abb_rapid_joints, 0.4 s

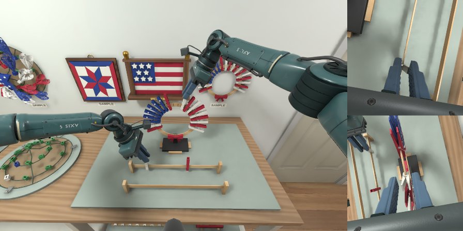R joints 99 12 -93 42 -59 82 -60, 623 -48 1163, 1 47 -88, 100 -1 0, 23. L joints 87 42 -107 96 -77 52 -44, 472 110 962, 0 -42 -91, -100 1 -1, 14. Torso joints 489. Base. Camera 117 0 1432, 80 0 -60, 0 -100 0
T_ROB_R: MoveAbsJ [99.3,12.3,-93.1,42.0,-59.1,81.7,-60.2], vmax, fine, tool0;
T_ROB_R: g_MoveTo 23.5;
T_ROB_L: MoveAbsJ [87.1,41.7,-106.7,96.0,-76.6,52.0,-43.8], vmax, fine, tool0;
T_ROB_L: g_MoveTo 13.5;
Set_torso [489.3];
Set_base [0.0,0.0,0.0];

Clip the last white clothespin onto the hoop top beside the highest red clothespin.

T_ROB_R: MoveAbsJ [99.4,12.1,-93.1,41.8,-59.1,81.8,-60.2], vmax, fine, tool0;
T_ROB_R: g_MoveTo 27.9;
T_ROB_L: g_MoveTo 0.0;
Set_base [0.0,0.1,0.0];
